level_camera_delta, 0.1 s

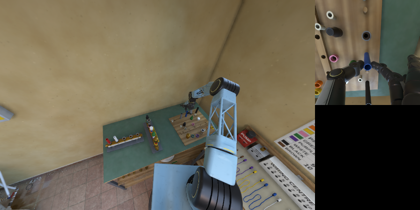R 364 995 816, -2 100 4, -32 -5 94, 15, tips 0 -20 175, 30 113 166, 0 18 177, -30 115 165. Base. Head 3 47. Camera 1103, 0 73 68, 100 0 0

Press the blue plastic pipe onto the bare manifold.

R500498499500500500485t500520491i500492505m500469485r500492505 B500500500
